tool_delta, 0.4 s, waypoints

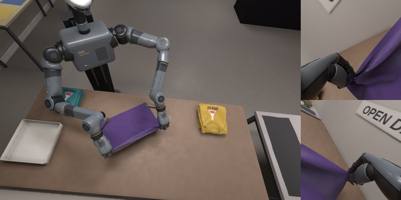R -171 899 146, 11 98 -17, 53 -20 -83, 0, tips 16 43 124, 24 53 126, 6 50 126, -13 48 121. L 146 956 331, 4 99 -13, -40 14 90, 0, tips 16 -47 120, 24 -55 124, 6 -58 124, -13 -54 121. Base. Camera 1085, 6 87 49, 100 -7 0

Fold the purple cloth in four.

R499480473499499501500t504531485i498481491m500489494r499500500 L504523470502500498500t504482491i499513494m500505497r500500500 B500500500
